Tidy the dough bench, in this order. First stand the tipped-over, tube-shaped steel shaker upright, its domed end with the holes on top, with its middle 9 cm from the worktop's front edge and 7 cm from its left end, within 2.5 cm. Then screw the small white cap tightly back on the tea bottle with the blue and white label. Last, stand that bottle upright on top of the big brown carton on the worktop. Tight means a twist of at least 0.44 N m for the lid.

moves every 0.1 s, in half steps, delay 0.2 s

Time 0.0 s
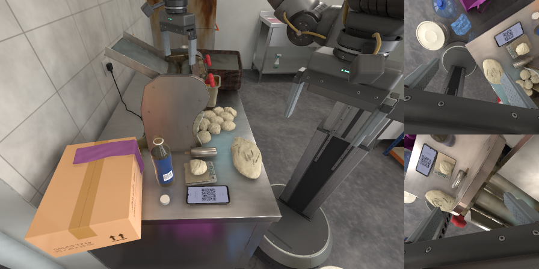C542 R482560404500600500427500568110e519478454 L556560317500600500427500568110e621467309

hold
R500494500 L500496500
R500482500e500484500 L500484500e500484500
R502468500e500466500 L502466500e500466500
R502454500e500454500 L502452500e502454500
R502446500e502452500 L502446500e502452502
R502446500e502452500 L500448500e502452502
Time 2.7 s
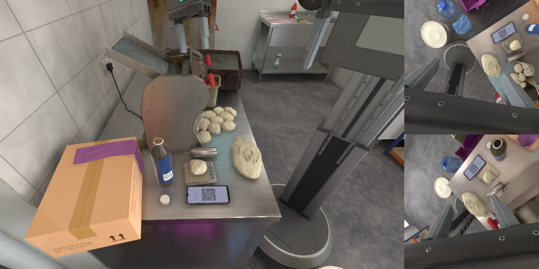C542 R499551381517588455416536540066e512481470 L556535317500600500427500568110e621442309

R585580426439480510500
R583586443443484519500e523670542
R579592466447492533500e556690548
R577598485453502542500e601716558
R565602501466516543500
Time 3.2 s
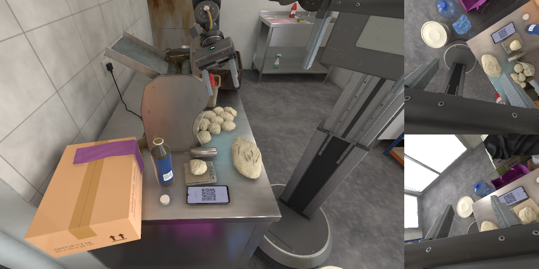C542 R518570365520561424408539507066e512513479 L556535317500600500427500568110e621442309

R555608512477526539500e674686543
R539618521493540528500e687652528
R522626528509552513500
R504624532521562494500
R492616534531566480500
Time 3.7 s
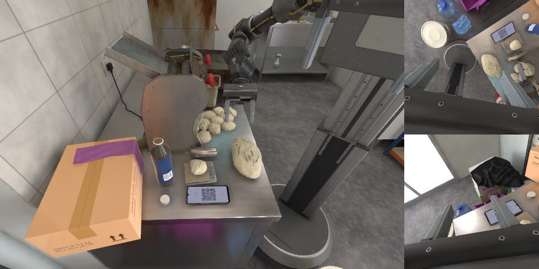C542 R531601368480546414404510527066e557568490 L557535317500600500427500568110e621442309

R483606536535568471500
R474594536537566468500
R472580534535558471500
R471564530533550473500
R472552524530544478500e510550416
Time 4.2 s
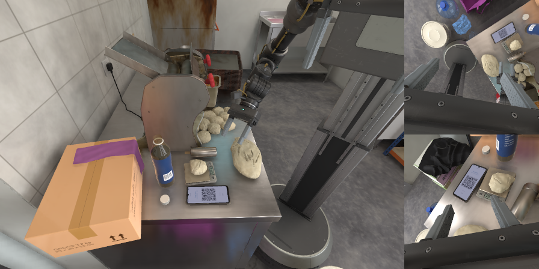C542 R527625376455572447434513574066e582586478 L557535317500600500427500568110e621442309

R475538517523534483500e429516463
R481530518520524486500e372486501
R474526525518520490500e374478502
R476526523518520490500e425492482
R479522516516520491500e464506472
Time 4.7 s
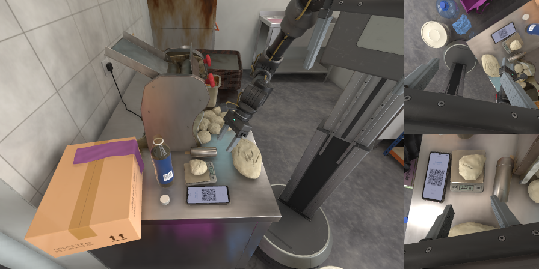C542 R521637382457588481463502593066e567592466 L557535317500600500427500568110e621442309

R469524520524526487500
R451534530537534482500
R443532532541534480500
R448522525532526486500
R468510514520516490500
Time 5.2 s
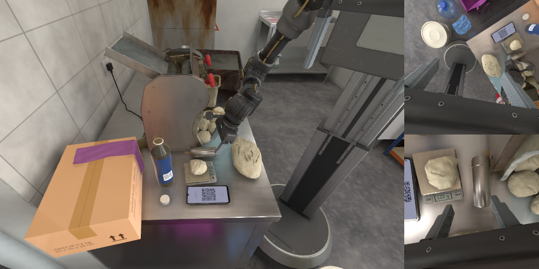C542 R513644388466594510483484597066e560595456 L557535317500600500427500568110e621442309

R487502507
R498498502
hold
L502500500
R498502500500500500493
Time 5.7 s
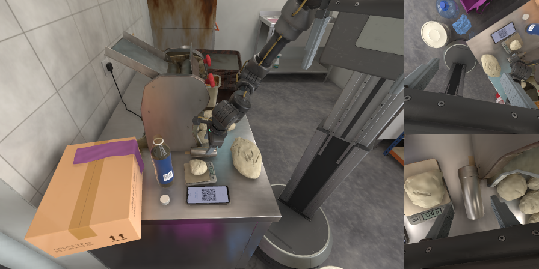C542 R507646391474593525491472596066e554596446 L557535317500600500427500568110e621442309

R495514503500504492500
R493530507499506484500
R492544512499510474500
R491554516499514465500
R491556514499514465500
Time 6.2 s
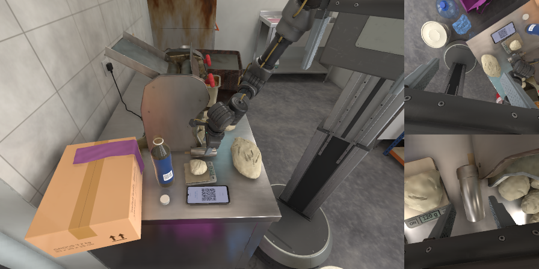C542 R506651392482595525492473596059e557599443 L556535317500600500427500568110e621442309

R492548512499512472500
R492534510498508480500
R495520507500504488460
R498508502501502494460
R500500500500500498460
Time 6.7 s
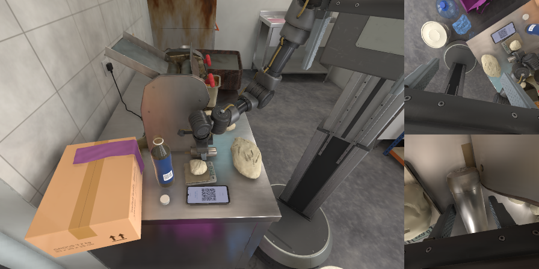C542 R503663395510596524495476597059e561603425 L556535317500600500427500568110e621442309

R502498500500500500460
R502496500500500502490
R501480496500498510490
R500460490502496518490
R501444485501494524500
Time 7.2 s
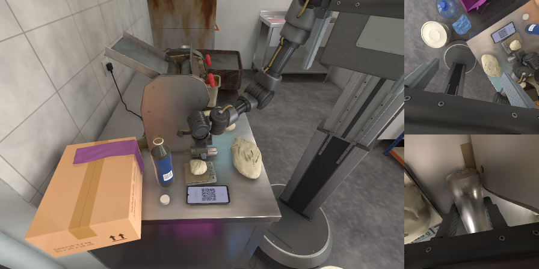C542 R503663395510596524496476597044e561603425 L556535317500600500427500568110e621442309

R503438485499494527500
R504458491499496516500
hold
hold
hold
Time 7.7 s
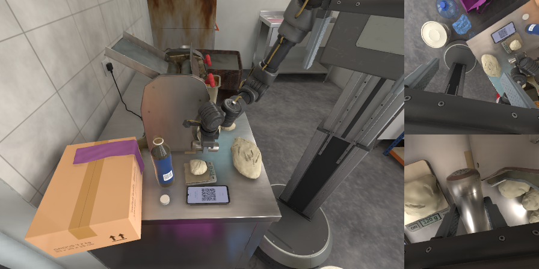C542 R504651392492597525496475597044e559601436 L557535317500600500427500568110e621442309

hold
R509496484492494510500
R520492466481486518500
R534488446471480528500
R540484433462478534500
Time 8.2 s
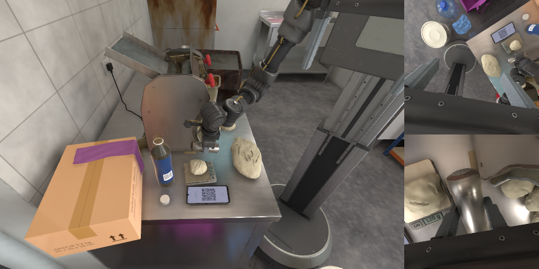C542 R506650389485597518493481598044e562601438 L556535317500600500427500568110e621442309

R546482422457476539500
R550482413451476542500e544490559
R557486405449482543500e524488548
R560492401449488543500e542500514
R567496403458494547500e576514471
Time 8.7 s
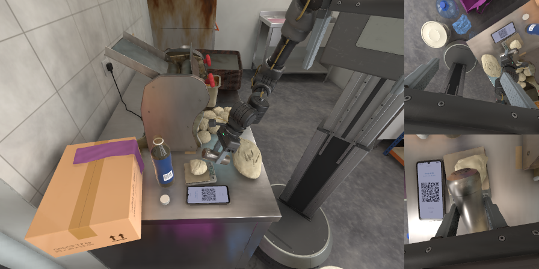C542 R516647371456588481476509597044e572601449 L557535317500600500427500568110e621442309

R572496410470498553500
R573486424482496563500
R573476437493490569500
R575482444498486572500
R572496451499486569500
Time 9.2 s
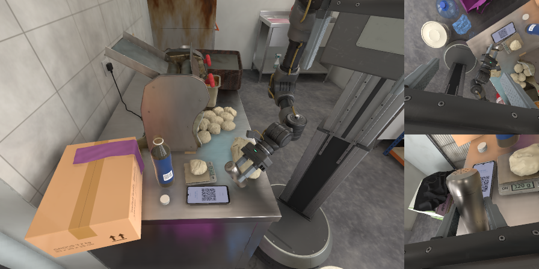C542 R535644347423546455459519589044e594604439 L557535316500600500427500568110e621442309

R556520462501488555500
R535538473501492535500
R518538486501496516500
R507526495
R502512500
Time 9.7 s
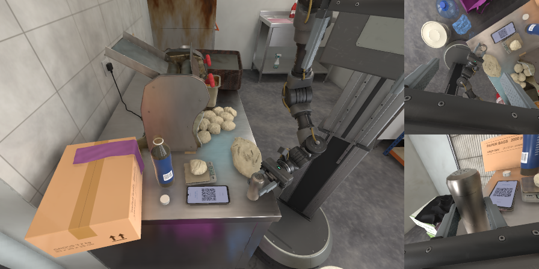C542 R548649338416512448447500585044e603604425 L556535317500600500427500568110e621442309

hold
hold
hold
hold
R500502500
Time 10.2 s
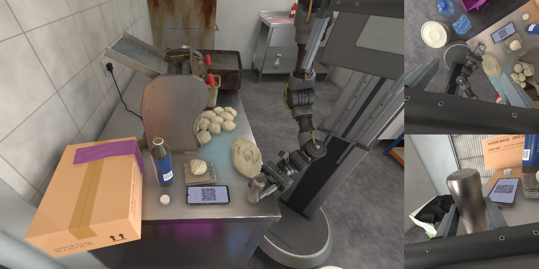C542 R548651338416512448447500585044e604604424 L556535317500600500427500568110e621442309

R500504500
R500508500
R500508500
R500508500
R500500500
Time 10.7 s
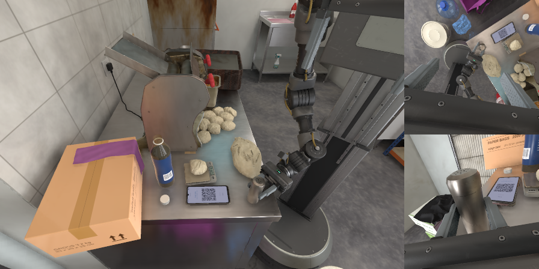C542 R548652338416512448447500585044e604604423 L556535317500600500427500568110e621442309

hold
hold
hold
hold
hold
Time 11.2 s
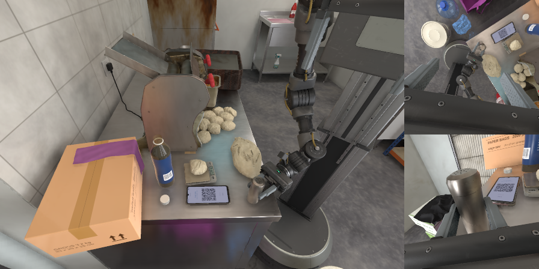C542 R548652338416512447447500585044e604604423 L556535317500600500427500568110e621442309

R500500500500500500531
hold
hold
hold
hold
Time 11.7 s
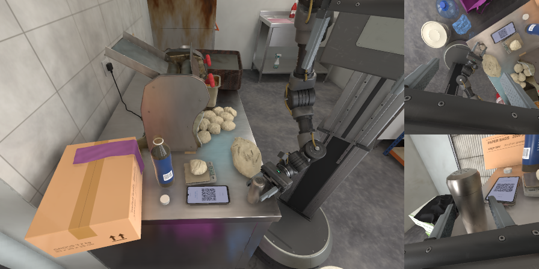C542 R548652338416512448447500585072e604604423 L556535317500600500427500568110e621442309

hold
R502490500
R502468502
R505438505
R504406507
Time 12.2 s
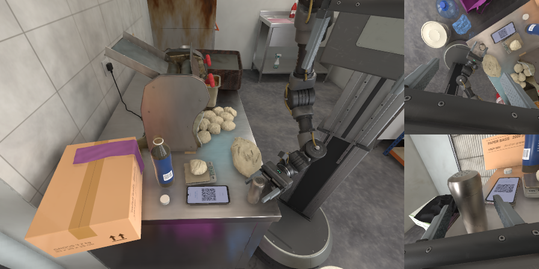C542 R548650338416512447447500585075e604604423 L556535317500600500427500568110e621442309

R498382509502500500500
R482374510505502497500
R453390509509504492500e468502525
R410436508513506485500e445508501
R377480506517510480500e431510479
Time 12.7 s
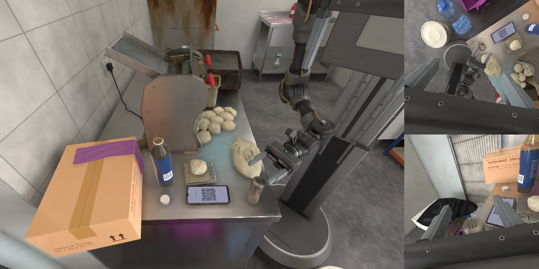C542 R546624340416516449448499585075e602603435 L557535317500600500427500568110e621442309

R365502506518512476500
R363512507517516472500
R366520504515520471500
R371530499514522467479
R374542492511524463500
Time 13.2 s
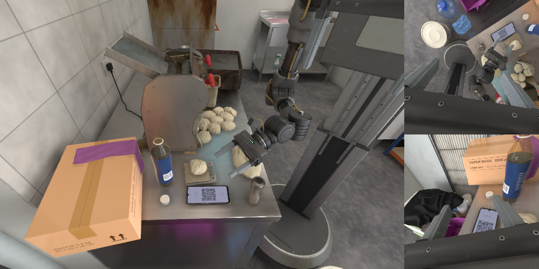C542 R514621342417539461456496590075e585605429 L556535317500600500427500568110e621442309

R379552487509526462500
R382562482508528458500
R395570482506526460500
R411582483502520471500
R436584488500512482500
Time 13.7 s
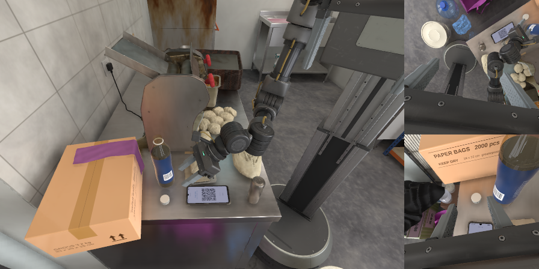C542 R482634339429568484477498597054e566603407 L556535317500600500427500568110e621442309

R464564493
R483538495
R494516499
hold
hold
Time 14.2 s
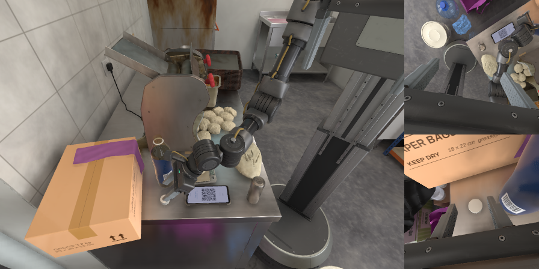C542 R469650336436576490485500599054e558598393 L556535317500600500427500568110e621442309

hold
R496518499500500498500
R492538500
R488554500
R488558500
